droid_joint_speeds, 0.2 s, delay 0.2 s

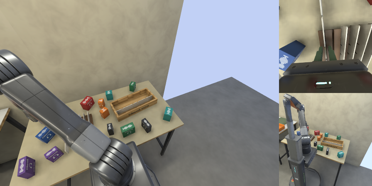R joints -37 55 88 0 37 40, 499 253 50, 0 0 -100, -3 -100 0, 19. Torso joints 524. Base. Camera -94 -34 769, 64 -32 -70, -44 -90 0

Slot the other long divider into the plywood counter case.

[0.00, 0.00, 0.00, 0.00, 0.01, 0.00, 1.00, 0.000, 0.000, 0.000, 0.00]
